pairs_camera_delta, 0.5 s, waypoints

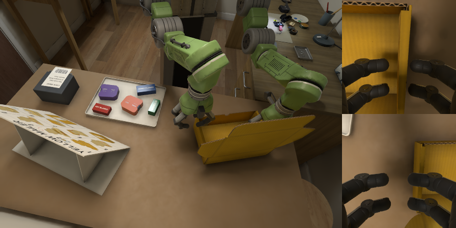R 67 28 606, -5 57 82, 98 -12 14, 22, tips 19 -19 131, 18 19 130, -18 19 130, -18 -19 131. L 350 66 698, -6 56 83, 98 -11 14, 25, tips 19 20 130, 18 -20 131, -18 -20 130, -18 21 131. Base. Camera 642, 6 -56 -82

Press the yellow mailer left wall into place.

R: position x=+0 y=+0 z=-1 rotation rx=+0.1 ry=-0.3 rz=+0.2 grip=+1 thumb thumb_x=+0 thumb_y=+0 thumb_z=+0 index index_x=+0 index_y=+0 index_z=+0 middle middle_x=+0 middle_y=+0 middle_z=+0 ring ring_x=+0 ring_y=+0 ring_z=-1 | L: position x=+0 y=+3 z=+4 rotation rx=-0.3 ry=+0.0 rz=+0.0 grip=-9 thumb thumb_x=+0 thumb_y=-5 thumb_z=+0 index index_x=+0 index_y=+6 index_z=-1 middle middle_x=+0 middle_y=+5 middle_z=+0 ring ring_x=+0 ring_y=-5 ring_z=+0 | base forward=+0 left=+0 turn_left=+0.0
